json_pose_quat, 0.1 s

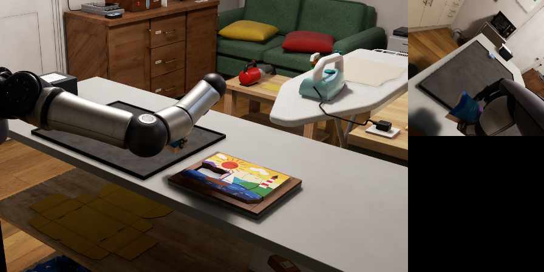R 366 -397 925, -11 7 -99, 47 88 2, 23, tips 12 13 104, 12 61 105, 6 37 53, -9 36 47. Base. Camera -913 -849 1522, 88 26 -39, 29 -96 3
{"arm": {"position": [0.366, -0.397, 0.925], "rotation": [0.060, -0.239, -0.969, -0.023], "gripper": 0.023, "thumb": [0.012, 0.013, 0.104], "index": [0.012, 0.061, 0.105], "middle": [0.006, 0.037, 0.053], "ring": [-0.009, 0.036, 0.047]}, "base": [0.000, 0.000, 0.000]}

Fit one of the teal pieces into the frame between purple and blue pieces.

{"arm": {"position": [0.357, -0.447, 0.917], "rotation": [0.057, -0.197, -0.979, -0.012], "gripper": 0.008, "thumb": [0.013, 0.026, 0.103], "index": [0.014, 0.049, 0.103]}}
